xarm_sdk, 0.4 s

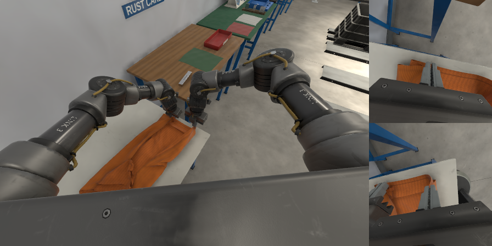R 500 -99 96, 0 0 -100, -63 -78 0, 3. L 613 13 37, 21 -12 -97, -63 -78 -4, 3. Base. Head -5 58. Camera 119 -6 733, 53 -5 -85, -9 -100 0
right.set_servo_cartesian([499.9, -98.8, 96.1, -179.9, -0.1, -38.8])
right.set_gripper_position(20)
left.set_servo_cartesian([613.0, 13.4, 37.3, -177.4, -13.8, -39.5])
left.set_gripper_position(25)
base.move(0.0, 0.0, 0.0)
head.move(-5.0, 58.0)

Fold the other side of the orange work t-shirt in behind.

right.set_servo_cartesian([499.9, -98.9, 96.1, -179.9, -0.1, -38.8])
right.set_gripper_position(31)
left.set_servo_cartesian([612.6, 12.9, 37.0, -177.8, -13.5, -39.3])
left.set_gripper_position(180)
base.move(-0.1, 0.0, 0.0)
